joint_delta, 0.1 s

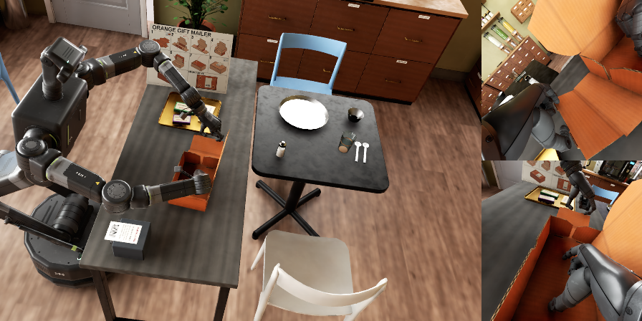R joints 91 18 -84 49 122 -76 -46, 585 -52 16, -35 7 -93, 22 98 -1, 63, tips 10 -8 123, 16 98 125, 6 43 74, -10 40 66, -21 39 60. L joints 104 49 -102 93 67 -43 37, 630 214 40, 10 -3 -99, -94 33 -10, 30, tips 13 -15 107, 16 -78 108, 6 -44 74, -10 -40 66, -21 -39 59. Torso joints 173. Base. Camera 738 -1106 1385, 2 67 -74, 99 11 13

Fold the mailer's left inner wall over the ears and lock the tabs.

R485503498502499511496485t506513503i497500500m500500499l499500499 L513475509510492472534499t507499499m500500500r500500500l500500500 T499 B500500500
